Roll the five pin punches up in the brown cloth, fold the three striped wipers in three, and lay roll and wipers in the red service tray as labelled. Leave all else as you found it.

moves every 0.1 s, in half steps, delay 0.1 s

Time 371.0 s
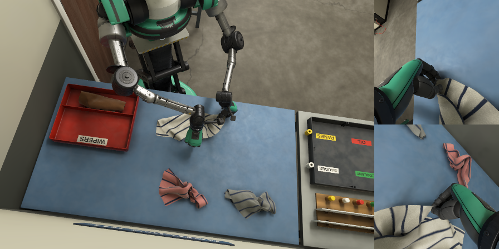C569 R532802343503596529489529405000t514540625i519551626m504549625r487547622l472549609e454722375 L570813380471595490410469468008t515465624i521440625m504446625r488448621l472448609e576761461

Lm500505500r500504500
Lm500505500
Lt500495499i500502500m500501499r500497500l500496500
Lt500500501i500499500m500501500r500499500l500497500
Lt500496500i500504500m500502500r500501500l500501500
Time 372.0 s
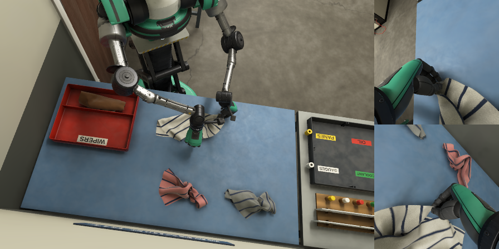C569 R532802343503596529489529405000t514540625i519551626m504549625r487547622l472549609e454722375 L570813380471595490410469468000t515461625i521445625m504451627r488453621l473451609e576761461

Lt500492499i500505500
Lt499497499i500505500
Li500507499
Lt500491497i500505498m501504498
Lt501482494i499508497m501506497
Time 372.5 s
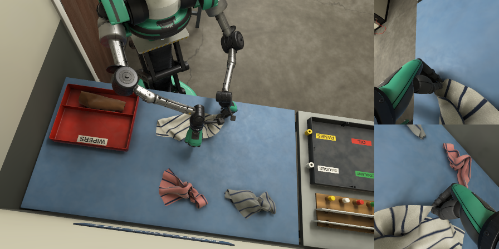C569 R532802343503596529489529405000t514540625i519551626m504549625r487547622l472549609e454722375 L570813380471595490410469468000t516461626i521448626m504451627r488453621l473451609e576761461

Lt501475491i499511495m501508496
Lt502475490i499512495
hold
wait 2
R500498500500498500500 L501498503500504500500
R498494499500494500500 L501496503500508500500
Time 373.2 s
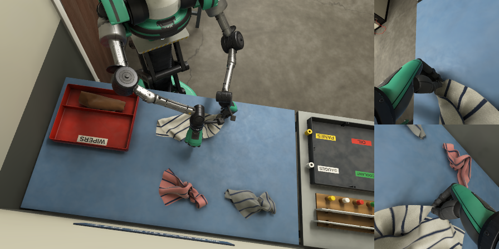C569 R532802343503596529489529405000t514540625i519551626m504549625r487547622l472549609e454722375 L570813380471595490410469468000t517457625i523449626m504451627r488453621l473451609e576761461

R498490499502488501500 L503492503499516502500
R499486497502484501500 L505488504499522502500
R497484497504482501500 L507484505501526503500
R498482495504480499500 L507482505501528503500t501478491
R498480495504480499500 L506480502501530503500
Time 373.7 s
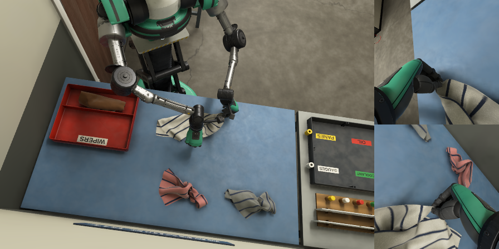C569 R532800343499595531499531405000t514540625i519551626m504549625r487547622l472549609e453721374 L571811382469595494407468482000t516457625i523449626m504451627r488453621l473451609e579760463

R499478496503480499500 L506478502499528502500
R500476494502480501500 L504474501499528504500
R498476493504480501500 L503474503501528504500
R498476493504480501500 L504472501501528503500
R498476493504480499500 L504472501499528502500
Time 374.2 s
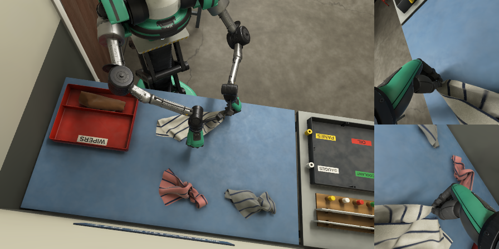C569 R531794342493594533517534407000t514540625i519551626m504549625r487547622l472549609e451718374 L573805382465594503406465506000t516457625i523449626m504451627r488453621l473451609e583757466

R501476492503480499500 L503470499499528502500
R501474492502480501500 L503468499501528503500
R498472493502480501500 L503466499501528503500
R499472491503480499500 L502466501499528502500
R501472492499478497500e491484497 L500464500497522497500e518482504
